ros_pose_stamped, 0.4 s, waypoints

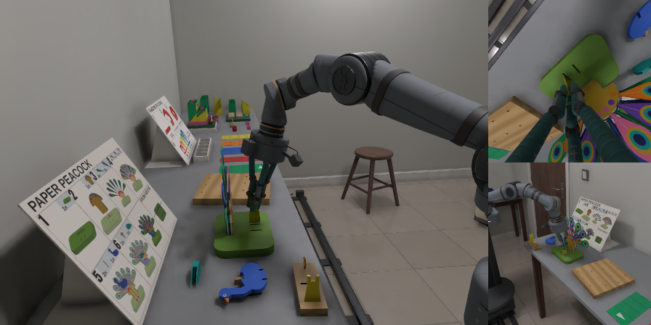R 613 428 79, -1 24 -97, -100 -3 1, 9. Base. Camera -201 463 476, 95 -2 -32, -3 -100 -4
pose: {position: {x: 0.6129, y: 0.4277, z: 0.0794}, orientation: {x: -0.712, y: 0.692, z: 0.090, w: 0.084}}
gripper: {position: 0.0093}
base: {forward: 0.0000, left: 0.0000, turn_left: 0.000}

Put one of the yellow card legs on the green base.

pose: {position: {x: 0.6116, y: 0.4271, z: 0.0774}, orientation: {x: -0.712, y: 0.692, z: 0.090, w: 0.083}}
gripper: {position: 0.0073}
base: {forward: 0.0002, left: 0.0000, turn_left: 0.000}
